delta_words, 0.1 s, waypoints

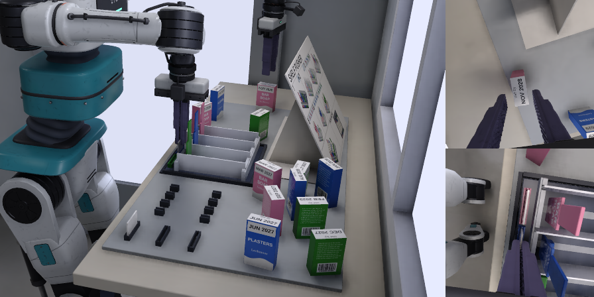R -82 579 1293, 0 100 0, 97 0 -22, 2. L 170 485 1657, 0 100 0, -41 0 -91, 42. Base. Camera 632, 2 42 91, 100 -5 0

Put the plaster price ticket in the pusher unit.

R right 0 tipaway 0 open 10 L right 0 B500500501
